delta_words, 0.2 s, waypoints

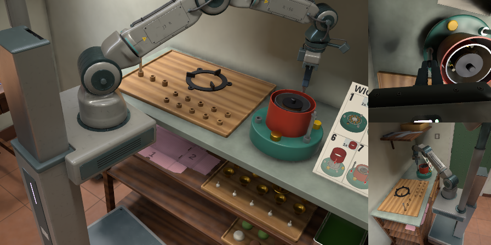R 438 594 1076, 1 100 0, -35 0 -94, 7. Base. Camera 786, 3 59 81, 100 -4 0

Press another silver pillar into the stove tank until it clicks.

R down 5 close 7 B500500500
